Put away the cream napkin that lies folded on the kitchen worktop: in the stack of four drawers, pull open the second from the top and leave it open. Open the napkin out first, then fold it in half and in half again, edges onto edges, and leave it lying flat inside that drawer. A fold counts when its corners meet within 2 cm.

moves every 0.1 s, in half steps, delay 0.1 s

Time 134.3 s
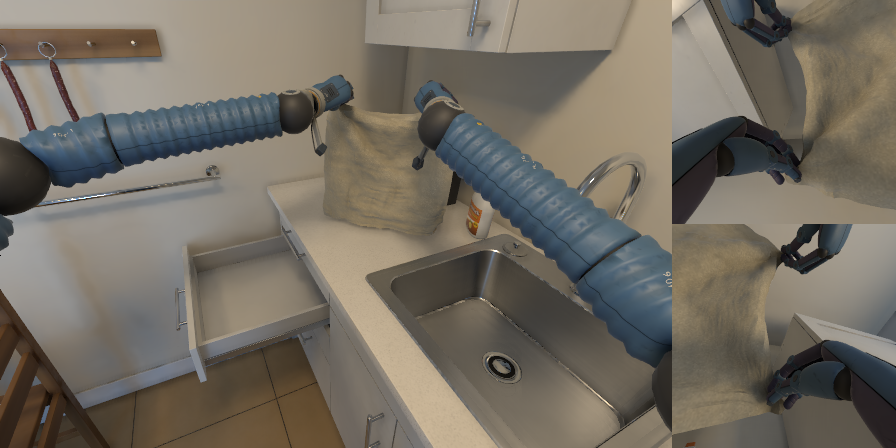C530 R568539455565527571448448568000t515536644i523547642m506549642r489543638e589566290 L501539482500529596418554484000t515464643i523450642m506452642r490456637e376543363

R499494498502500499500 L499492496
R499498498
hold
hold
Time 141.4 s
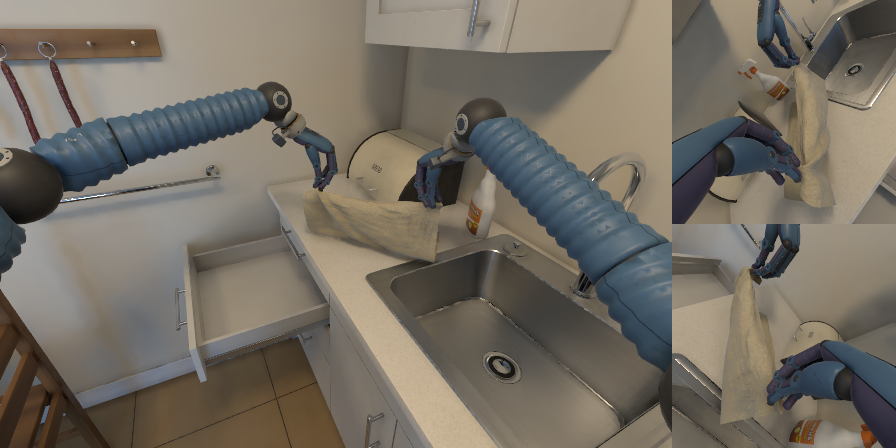C530 R559587427510599505459500591000t515537644i523546642m506549643r489542638e591568289 L490587454499600507402500480000t514464643i523450642m506452643r490457637e377548365

hold
hold
hold
hold
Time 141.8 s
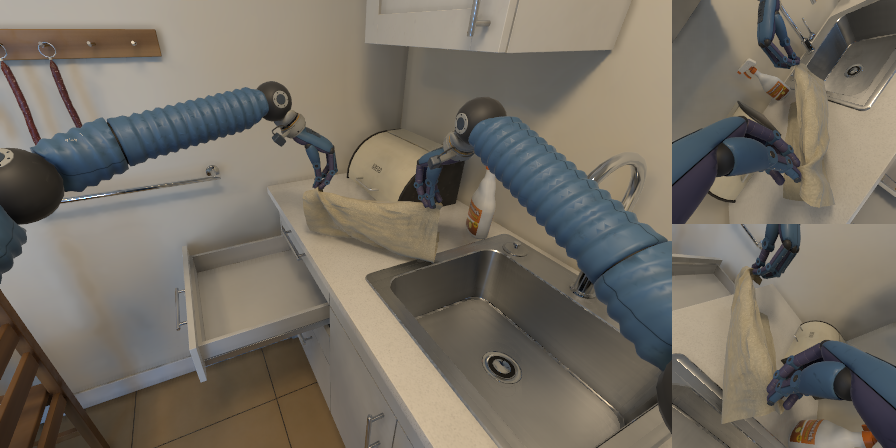C530 R559586427510599505459500591000t515537644i523546642m506549643r489542638e590568289 L490586454499600507402500480000t514464643i523450642m506452643r490457637e378548365

R499498498 L499498498
R499498498 L499498498
R499498498
hold
hold
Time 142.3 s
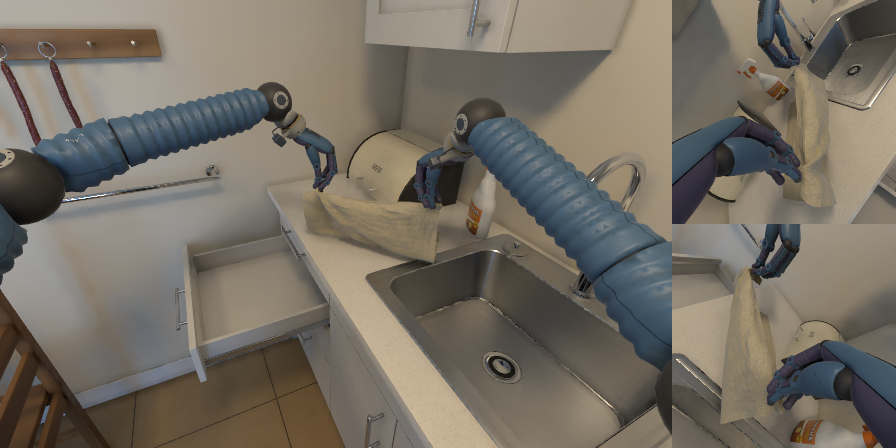C530 R559587427510599505459500591000t515537644i523546642m506549643r489542638e590568289 L490587454499600507402500479000t514464643i523450642m506452643r490457637e378548365

hold
R501500504503500497500e492500507 L501500504504498501500
R504504511506500492500 L505506509511496501500e516502503
R507510521509500489500 L510512518519494500500e511500501
R510514528511500483500 L510514524525492500500e509498501
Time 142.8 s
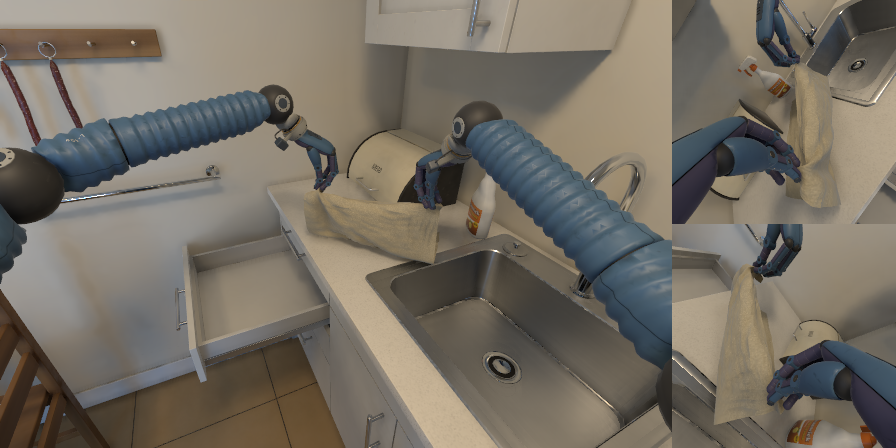C530 R560588430513599507459499591000t515537644i523546642m506549643r489542638e590568289 L490588456498599512403501478000t514464643i523450642m506452643r490457637e378548365

R513522532512500481500 L512522528526490502500e513502500
R514522533514500480500 L514524529528490501500e515502501
R514524533515500482500 L516524528528490501500i499504498e520502502
R511524532515500482500 L514524529528490501500t501491499i499505498m500504498e523498500
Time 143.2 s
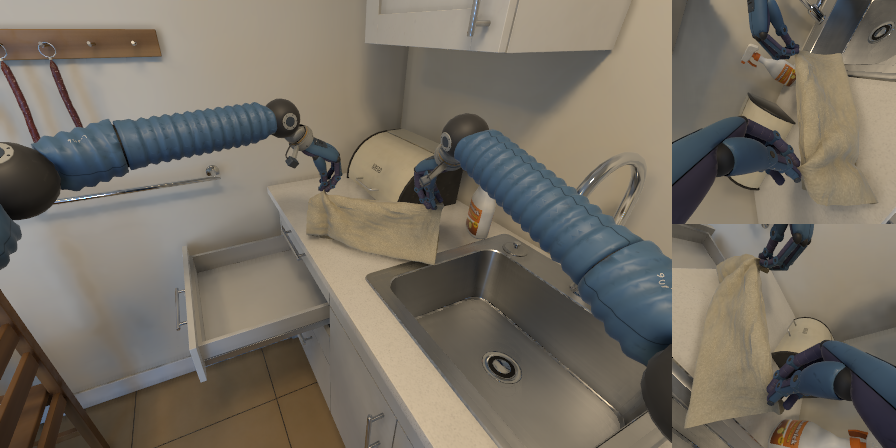C530 R563593437526595516459496591000t514537644i523546642m506549643r489542638e588568291 L493593464496595530404505471000t514464643i523450642m506452643r490457637e378545364

R509528533514500480500 L515528531528490501500t501492499i499504498m500503498
R510530535512500481500 L515530531526490502500
R512532534513500483500 L515532531526490502500t501491499i499505498m499504498
R512534534514500485500 L515534531523492500500t501490499i499506498e541514507
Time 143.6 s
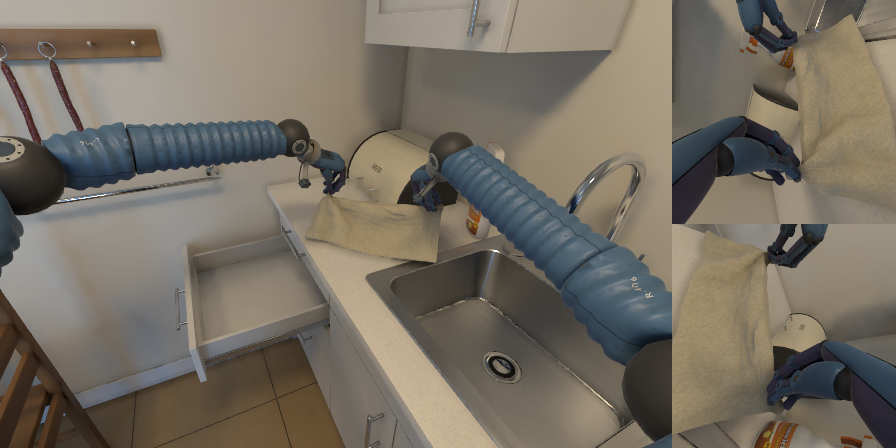C530 R566600446539589524458493591000t514537644i523546642m506549643r489542638e586571294 L496600472492588547407510466000t514464643i523450642m507452643r490457637e382543363

R511534532512500485500 L517534530522494501500t501491499i499505498e536534513
R510538530508498487500 L514536529517494500500t501493499e537540515
R510542528505498490500 L512542528513494500500i499504499m500503499e536550517
R512538528506500494500 L512540528511496501500e534556518
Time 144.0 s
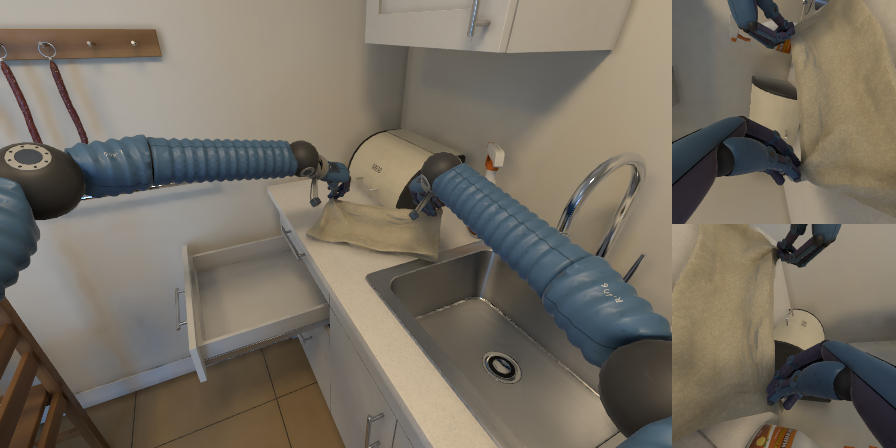C530 R569608453547583531457491590000t514537644i523546642m506549643r489542638e584575297 L499608479489581558408514463000t514464643i523450642m506452643r490457637e388546364

R511540526505500496500 L511542526509498501500e534560518
R510540524503500497500 L508538523506498500500m500504498
R508528516503500497500 L506530517506498500500
R505518509503500497500 L503518509
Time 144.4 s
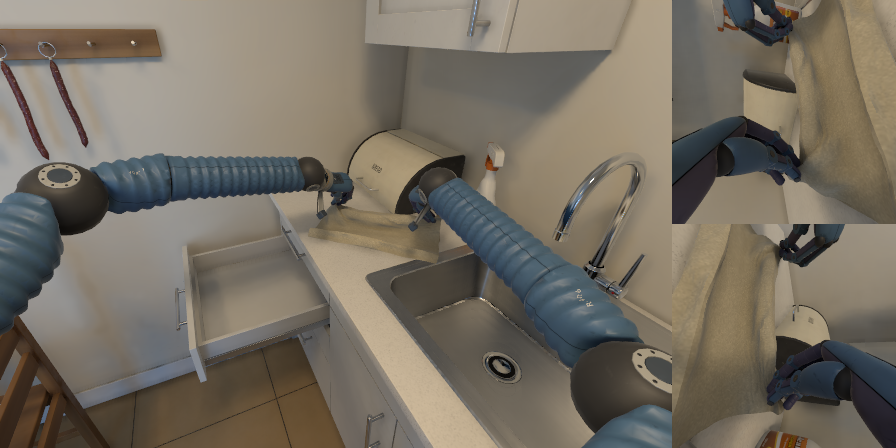C530 R572617459549581533457490590000t514537644i523546642m506549643r489542638e580580300 L502617486488577562409516462000t514464643i523450643m506452643r490457637e392554367

R503506501 L501506502
L499498498
hold
hold
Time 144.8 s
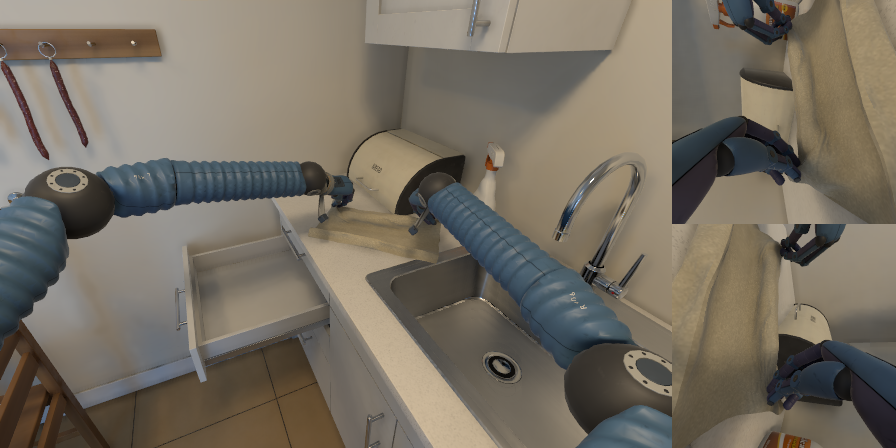C530 R573619460550580534456490589000t514537644i523546642m506549643r489542638e579582301 L502618487487577563409517462000t514464643i523450643m506452643r490457637e394556367

hold
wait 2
R499496496498498501500 L499496496498504501500
R499496496496494499500 L499494498497508503500
R499496498494490500500 L497494499492514507500
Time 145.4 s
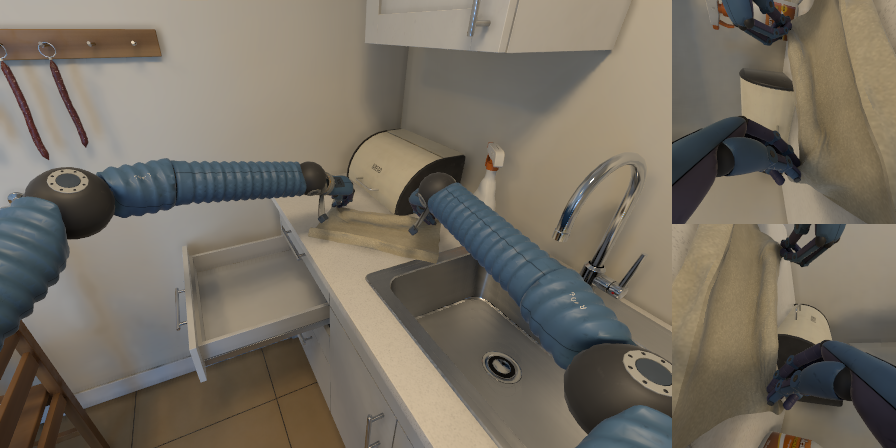C530 R573619460550580534456490589000t514537644i523546642m506549643r489542638e579582301 L502619487488577563409516462000t514464643i523450643m506452643r490457637e394557367

R499496498492486503500 L497496499488518508500
R501494497491484503500 L496496499488522508500
R501494497490484501500 L497496499487522506500t501492499i499505497
R501494497490484501500 L497494499487522506500i499505498
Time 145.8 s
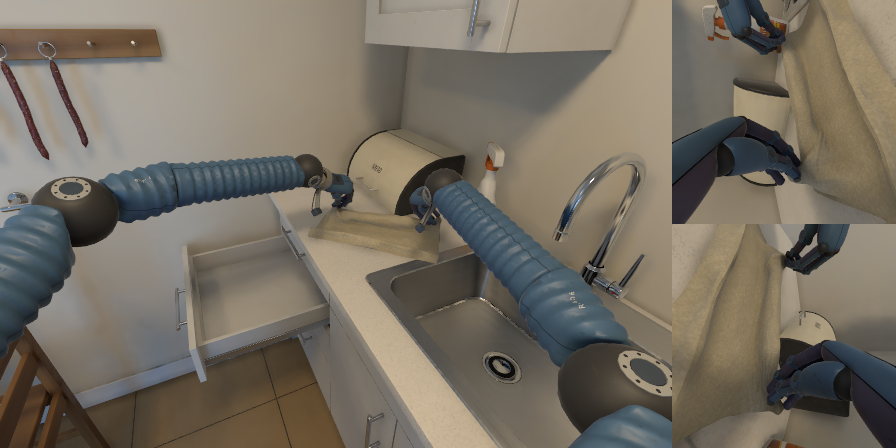C530 R573619460546582533448494585000t514537644i523546642m506549643r489542638e578583302 L502619487491581558404509473000t514464643i523450643m506452643r490457637e393562369

R501494496491484503500 L497494499488522508500t501491499i499506498
R501494497491484503500 L497496499489522510500t501490499i498506498m500505498
R501496497492484501500e465504522 L499496498488522508500t501488499i498507497
R501496497492484501500 L499494498490522508500t501487499i498508497
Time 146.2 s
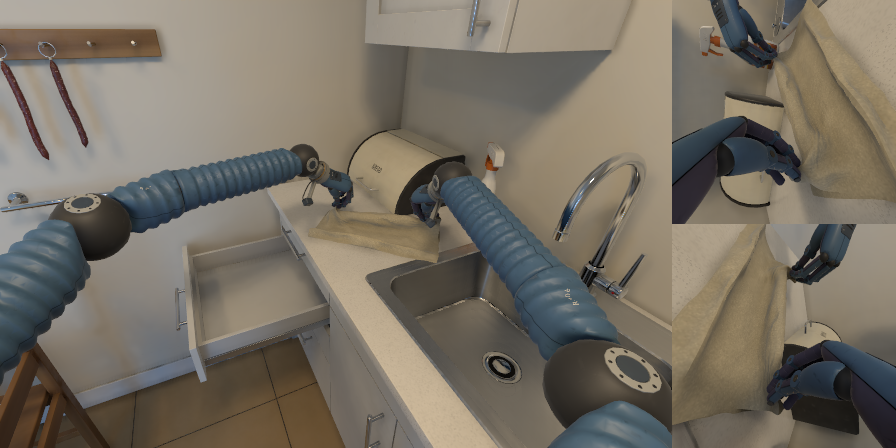C530 R573618460540586532438499579000t514537644i523546642m506549643r489542638e575584304 L502619487495585552401501489000t514464643i523450643m506452643r490457637e396570370

R502494495492484501500 L497494499490520508500t502485498i498508496m500506497
R499496496492488503500 L497494497492516507500t501487499i499507497m499505498
R499496496494492502500 L499496496493510504500t501492499i499505498m499504498
L499496496497504503500t501493499i499504498
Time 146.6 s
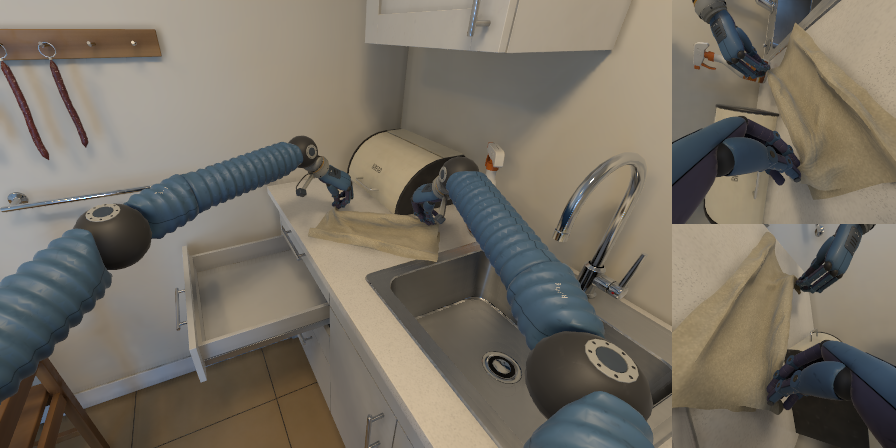C530 R573619461536588532430503571000t515537644i523546642m506549643r489542638e571584307 L502619487498589546400496503000t514464643i523451642m506452643r490457637e404574370

hold
hold
R499496496 Lm500503498
hold
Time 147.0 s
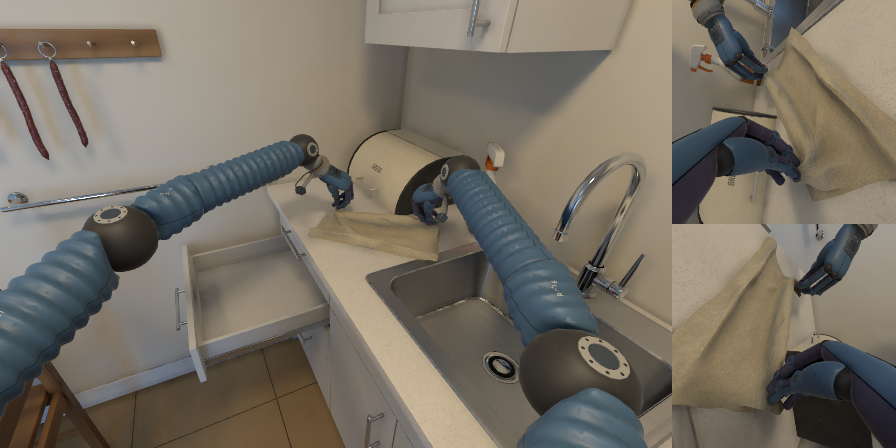C530 R573619460535588531429504570000t515537644i523546642m506549643r489542638e570583308 L502619487497590544400494505000t514464643i523450642m506452643r490457637e406575370

hold
hold
L498494494
hold
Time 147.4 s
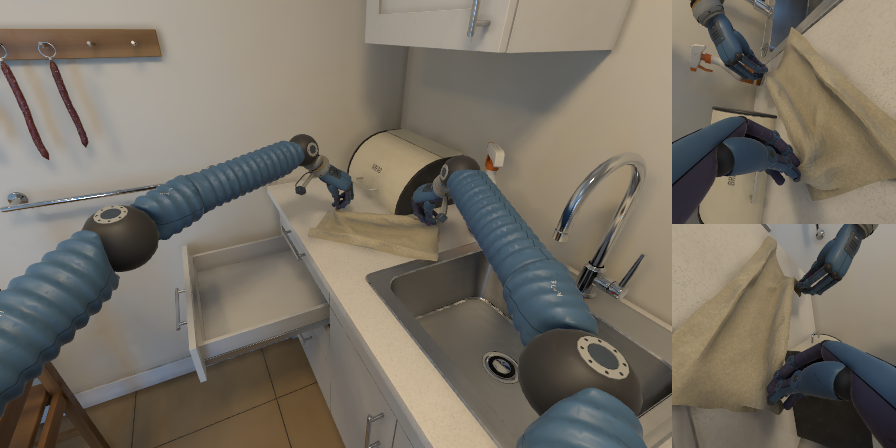C530 R573619461535588531429504570000t515537644i523546642m506549643r489542638e570584308 L502619487497590544400494505000t514463643i523450642m506452643r490457637e407575370

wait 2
L499496496
hold
R499496498502502499500 L499496498502498499500
R499496498502506499500 L500496500503492497500
R498496501504510499500 L499496503503484497500
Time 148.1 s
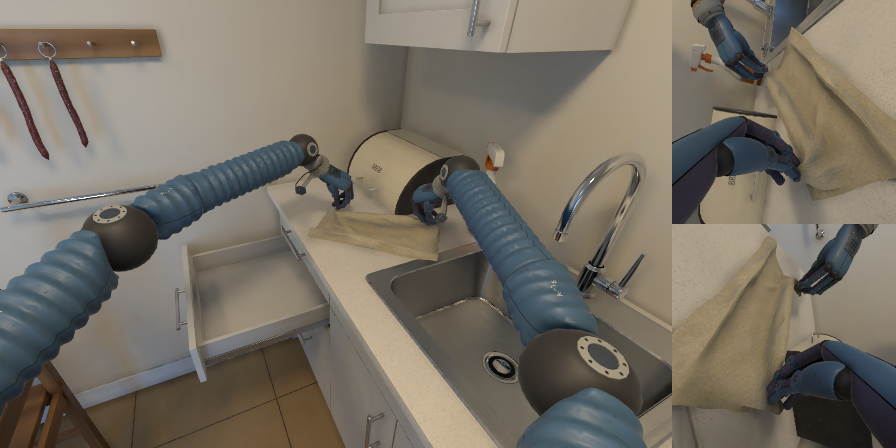C530 R573619461536588531429504570000t515537644i523546642m506549643r489542638e570584308 L502619487497589545400494505000t514463643i523450642m506452643r490457637e406574370

R497496503504514499500 L501498504505478496500e514494497
R497496503506516498500 L504498505507474496500
R499498503506518498500 L502498506507472496500
R499498503506518500500 L502498506507472496500
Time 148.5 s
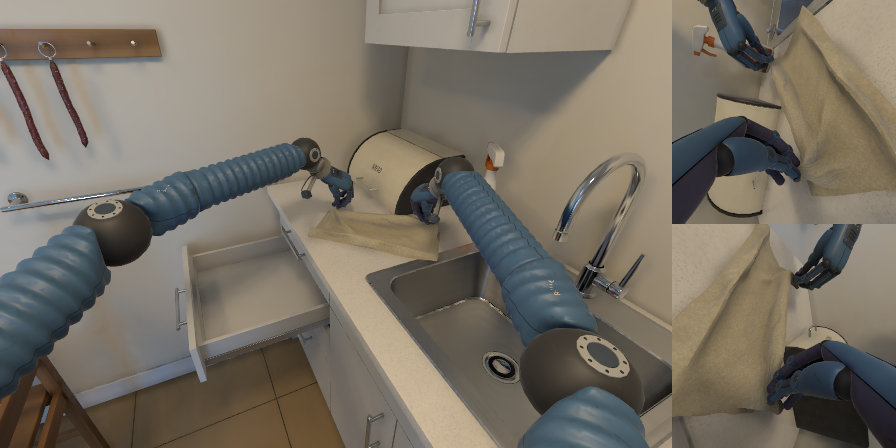C530 R572619462539587530436503577000t515537644i523546642m506549643r489542638e570583308 L502619489493588547401497490000t514463643i523450642m506452643r490457637e404571370

R497498503506516500500 L503500503505474496500
R499500503506516498500 L503500503506476498500
R499500503506514498500 L503500503506476498500
R496502501506514498500 L501502504505478496500
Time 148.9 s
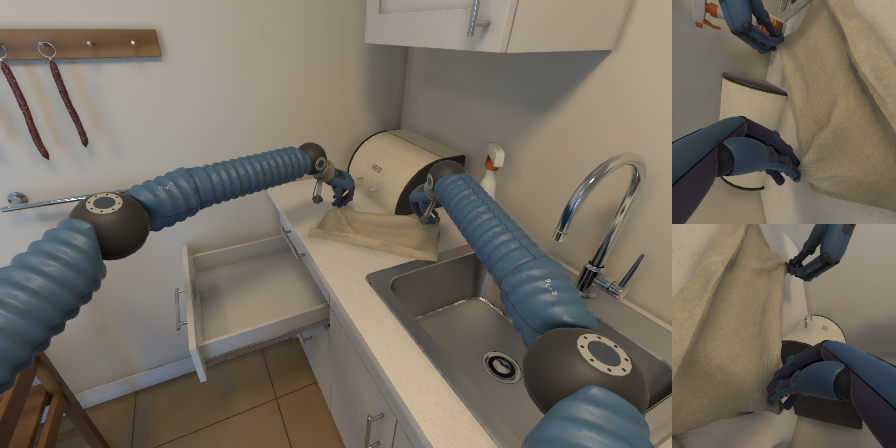C530 R573620463543586528446500584000t514537644i523546642m506549643r489542638e570582307 L502620491486587548404500471000t514463643i523450642m506452643r490457637e405568369

R498504501504512499500 L501504502505480496500
R497504499504510499500 L500506500506482498500
R497506499502508499500e479504513 L502506499506486498500
R499508498502506499500 L499508498504490499500
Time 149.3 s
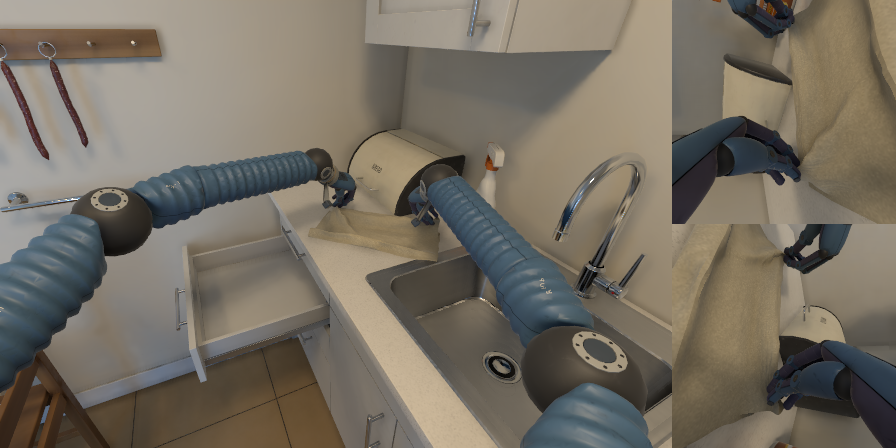C530 R573621464547584527454497589000t514537644i523546642m506549643r489542638e570582307 L502621492480585548410504456000t514463643i523450642m506452643r490457637e407565368

R497510499502504499500 L499510496502494499500
R499514496 L499512496
R498514494 L499514496e522520501
R498514494 L498514494
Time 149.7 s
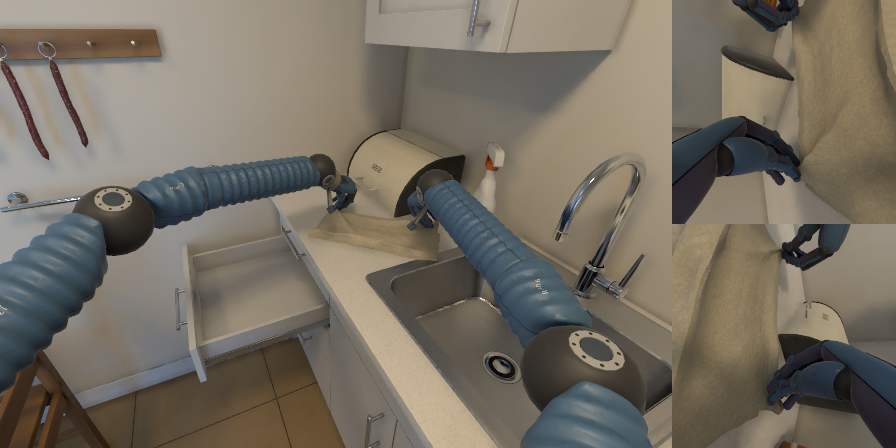C530 R572624464548584526457497590000t514537644i523546642m506549643r489542638e570582308 L503624492478585549412505452000t514463643i523450642m506452643r490457637e409565368

R498514494 L497512492500502500500
R498508494 L498510494
R499504496 L499506496
R499502496
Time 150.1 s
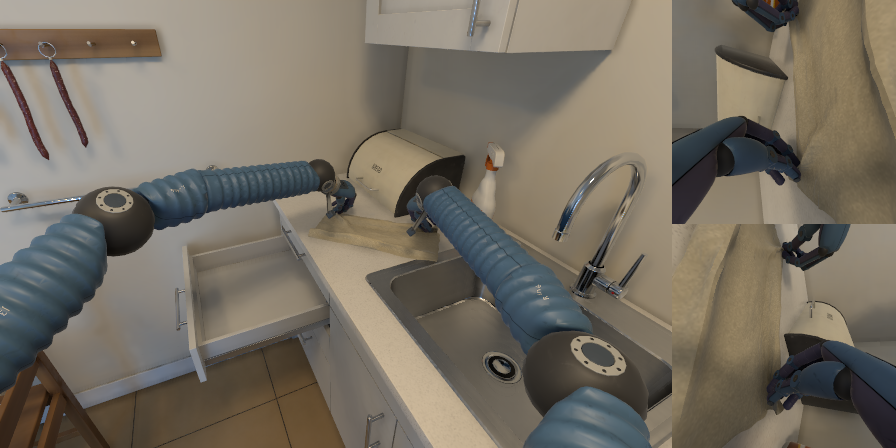C530 R572628464548584526457497590000t515537644i523546642m505549643r489542638e571584307 L502628492479585549412505453000t514463643i523450642m506452643r490457637e408565368

L498498494
hold
hold
hold
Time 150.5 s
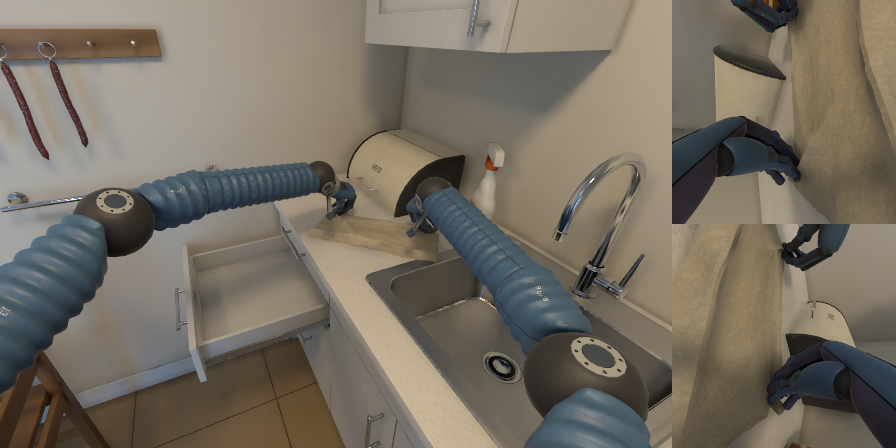C530 R572628464548584526457497590000t515537644i523546642m505549643r489542638e571584307 L502629492479585549412505453000t514463643i523450642m506452643r490457637e408565368

hold
L499496496500490500500e526524502
L499496496500478500500e534528499
L501498496500474500500
L501498496500476500500e540534499
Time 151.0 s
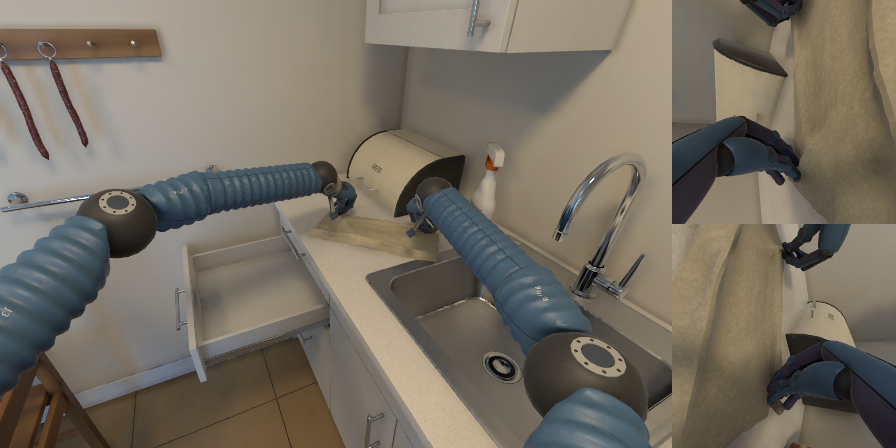C530 R572628464548584526457497590000t515537644i523546642m505549643r489542638e571584307 L502629492475585547416505446000t514463643i523450642m506452643r490457637e410566368

L501496496501484502500t501497500i500503499m500501499r500498500
Lt501502500i500499499m500498499r500492500
Lt501507501i500497500m500495500r500490500
L496496495t500507501i500497500m500495500r500491500
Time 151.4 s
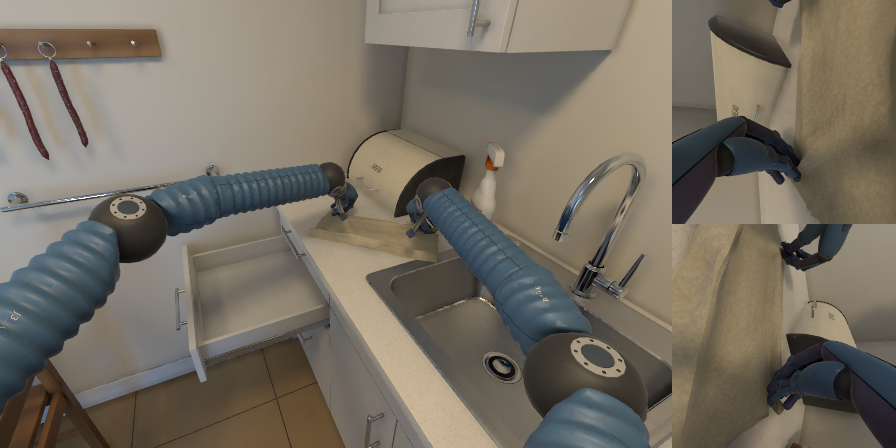C530 R572629464548584526457497590000t515537644i523546642m505549643r489542638e571584307 L502629492469585543423504437000t515463643i523450642m506452642r490455637e413568367

hold
L499496496
hold
Lt500502500i500498500m500498500r500498500
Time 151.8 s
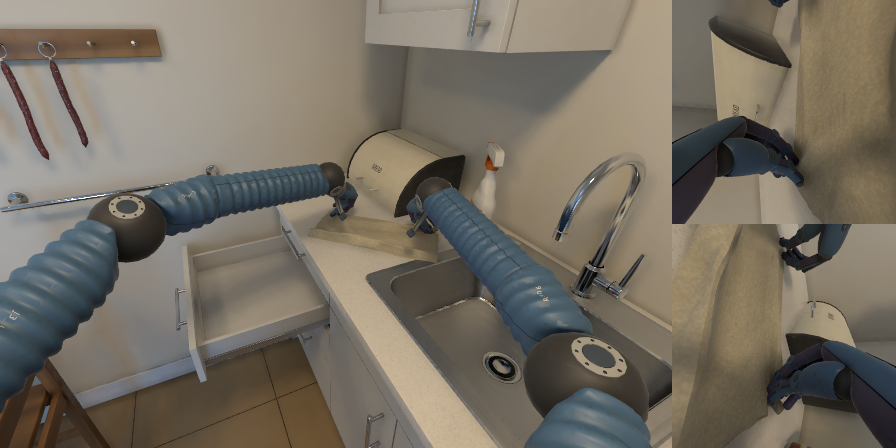C530 R572628464548584526457497590000t515537644i523546642m505549643r489542638e571584307 L502629491469585543423504437008t515470644i523447642m506447642r490446637e413568367

Lt500504500i500495500m500495500r500496500
Li500496500
hold
Lt500502500i500499500r500499500
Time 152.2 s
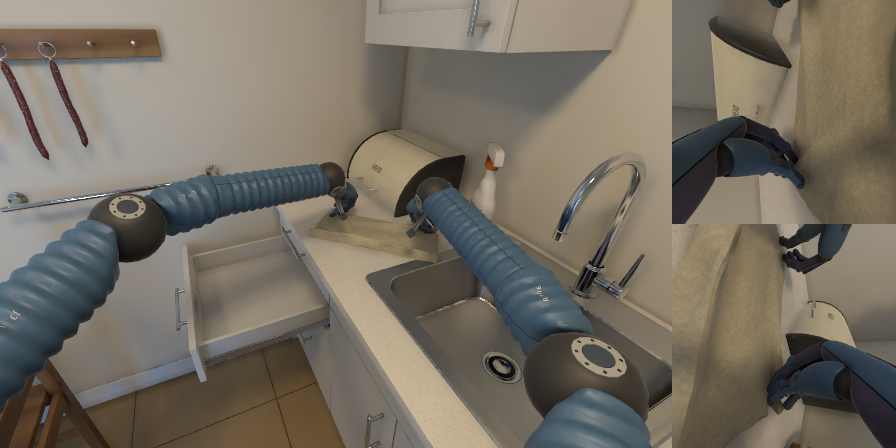C530 R572628464548584526457497590000t515537644i523546642m505549643r489542638e571584307 L502629491469585543423504437016t515473644i523443642m506443642r490442637e413568367

Lt500505500i500496500m500496500r500496500
Lt500506500i500495500m500495500r500495500
hold
hold
hold
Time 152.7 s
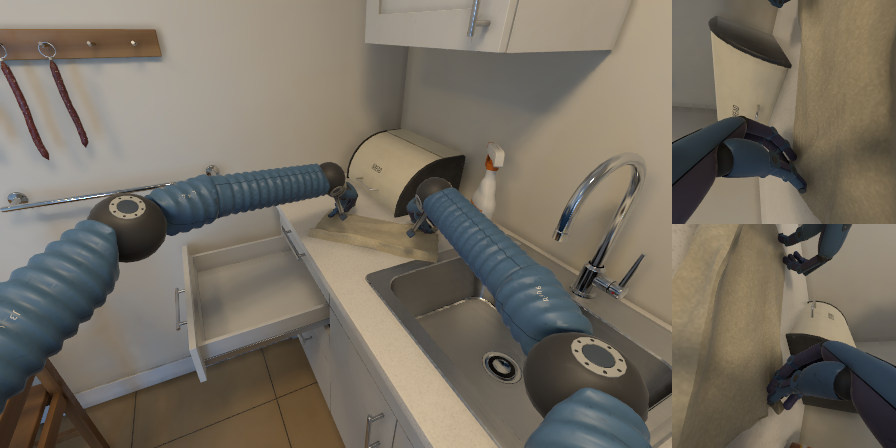C530 R572628464548584526457497590000t515537644i523546642m505549643r489542638e571584307 L502629491469585543423504437027t515479644i523438642m506437642r489437637e413568367

Lt500502500i500498500m500499500r500498500
L499494496t500504500i500496500m500497500r500496500
L499490496t500502500i500499500m500499500r500499500
L497478492t500504500i500497500m500496500r500497500
L496466489t500506500i500494500m500494500r500494500
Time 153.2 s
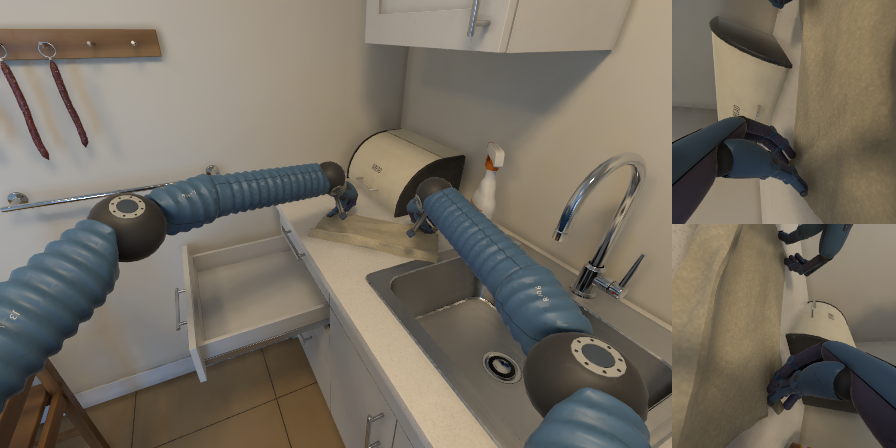C530 R572628464548584526457497590000t515537644i523546642m505549643r489542638e571584307 L502628491469585543423504437032t514482644i523435642m506435642r489434637e413568367

R499494496 L495456487499502498500t500510499i500490500m500490500r500490500
L497452484497504499500t500501500i500499500m500499500r500499500
L497454480493510498500t500501500i500499500m500499500r500499500
L500458475489516498500t500503500i500497500m500497500r500497500
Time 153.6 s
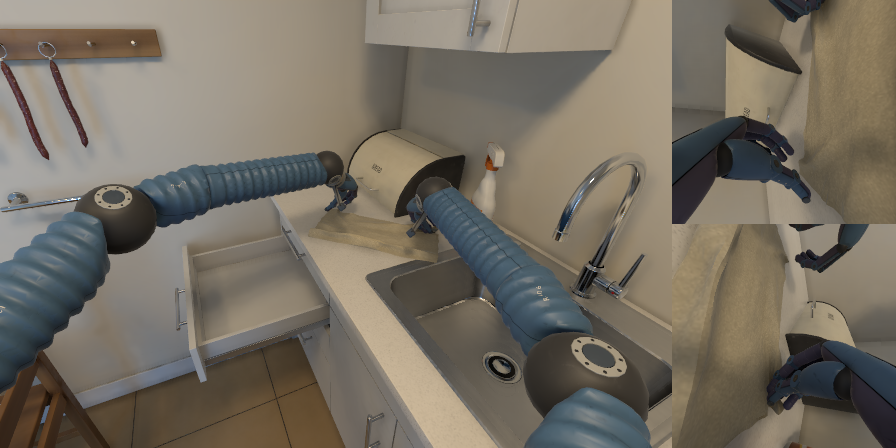C530 R572628464548584526457497590000t515537644i523546642m505549643r489542638e571584307 L502620489471585543421504438045t514489644i523429642m506429642r489428637e410564367

L501464472485520494500t500508499i500492500m500492500r500492500
L504468469484522495500t501510499i500490500m500490500r500490500e497514503
L502472470482524496500t501511498i500490500m500490500r500490500e499520503
L506472468481526494500i500492500m500492500r500492500e506526504
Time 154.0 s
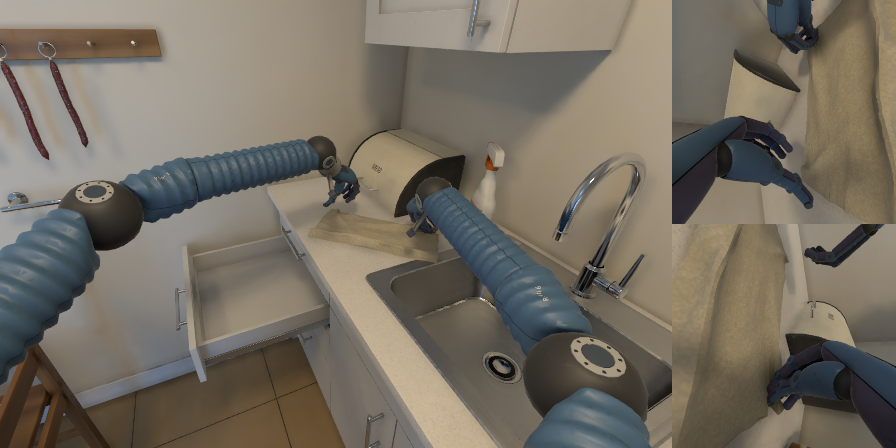C530 R572628464548584526457497590000t515537644i523546642m505549643r489542638e571584307 L503614483479590537413500451062t515497643i523420642m506420642r489419637e404562368

L505474471481526494500t500505499m500496500r500496500e512528504
L505474471481526494500
L505476471481524494500
L505474471482524496500
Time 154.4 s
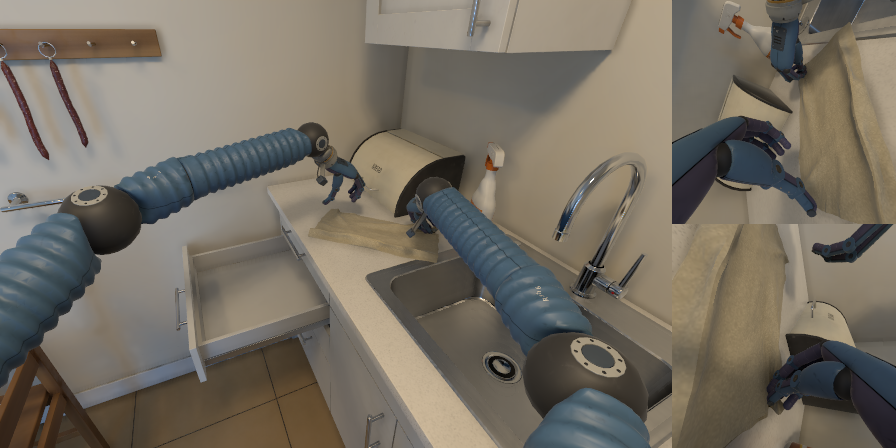C530 R572628464548584526457497590000t515537644i523546642m505549643r489542638e571584307 L505609477490596527405499469074t515503642i523414642m506414642r489413637e402565369

L505476471484524495500
L505478471484524495500
L504480475486518496500
L504484482490512497500
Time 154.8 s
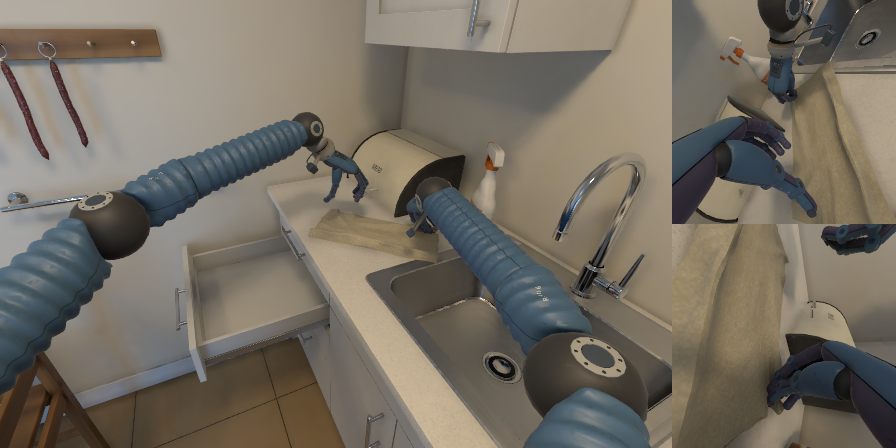C530 R572628464548584526457497590000t515537644i523546642m505549643r489542638e571584307 L506605471497599517401499486075t515504642i523414642m506414642r489413637e405568369

L501490489495506498500
hold
hold
hold
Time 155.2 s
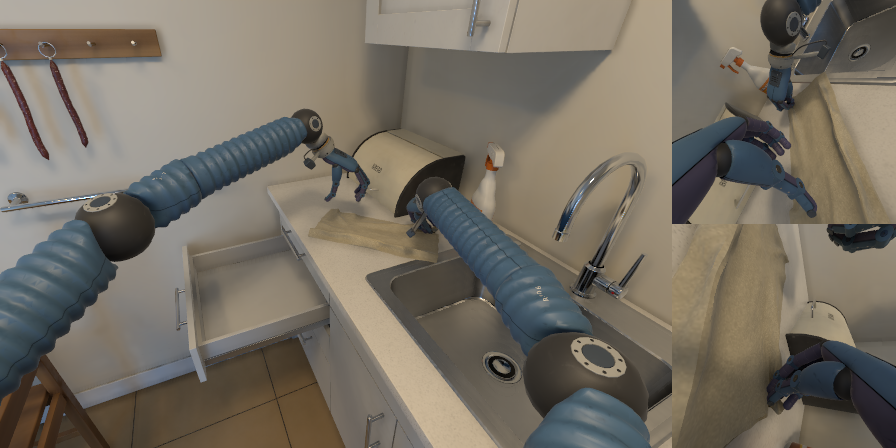C530 R572628464548584526457497590000t515537644i523546642m505549643r489542638e571584307 L507604469499599514401500490075t515504642i523414642m506414642r489413637e407568369

R498498494500512500500
R497500492500522500500
R496498493500516500500t501503500i499499499m500498499r500503500
Rt500497500i500504499m500502499r500508500
